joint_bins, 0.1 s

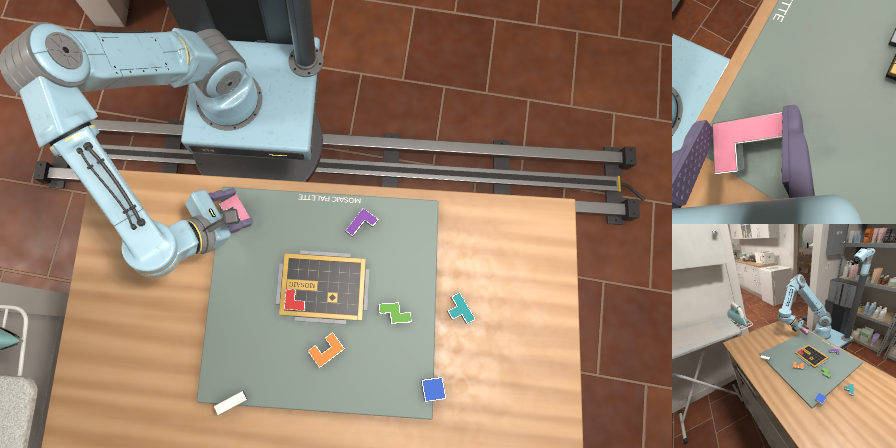R joints 46 35 66 110 -137 -84 -91, 421 123 51, -45 64 -62, 81 58 1, 58. Torso joints 324. Base. Camera 633 323 1028, -22 -2 -98, -8 100 -1

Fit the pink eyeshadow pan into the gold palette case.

129 123 128 130 133 142 129 167 128 128 128 128
